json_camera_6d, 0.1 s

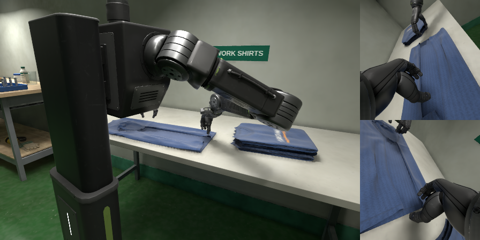R 125 47 964, -3 93 36, -28 -36 89, 43, tips 12 11 105, 18 67 105, 3 67 105, -11 68 102, -23 69 91. L -173 -23 1080, -2 96 29, -100 -2 -1, 44, tips 12 -11 105, 18 -67 105, 3 -68 105, -10 -68 102, -24 -70 92. Base. Camera 408, 1 -96 -30
{"right": {"position": [0.125, 0.047, 0.964], "rotation": [-0.961, 0.074, -0.268, -0.276, -0.358, 0.892], "gripper": 0.043, "thumb": [0.012, 0.011, 0.105], "index": [0.018, 0.067, 0.105], "middle": [0.003, 0.067, 0.105], "ring": [-0.011, 0.068, 0.102], "little": [-0.023, 0.069, 0.091]}, "left": {"position": [-0.173, -0.023, 1.080], "rotation": [0.002, 0.291, -0.957, -1.000, -0.018, -0.007], "gripper": 0.044, "thumb": [0.012, -0.011, 0.105], "index": [0.018, -0.067, 0.105], "middle": [0.003, -0.068, 0.105], "ring": [-0.010, -0.068, 0.102], "little": [-0.024, -0.070, 0.092]}, "base": [0.000, 0.000, 0.000]}

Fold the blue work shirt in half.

{"right": {"position": [0.118, 0.048, 0.952], "rotation": [-0.926, 0.095, -0.365, -0.374, -0.350, 0.859], "gripper": 0.044, "thumb": [0.012, 0.011, 0.105], "index": [0.018, 0.067, 0.105], "middle": [0.003, 0.067, 0.105], "ring": [-0.011, 0.068, 0.102], "little": [-0.023, 0.069, 0.091]}, "left": {"position": [-0.134, -0.029, 1.089], "rotation": [-0.059, 0.288, -0.956, -0.998, -0.036, 0.051], "gripper": 0.044, "thumb": [0.012, -0.011, 0.105], "index": [0.018, -0.067, 0.105], "middle": [0.004, -0.068, 0.105], "ring": [-0.010, -0.068, 0.102], "little": [-0.023, -0.070, 0.092]}, "base": [0.000, 0.000, 0.000]}
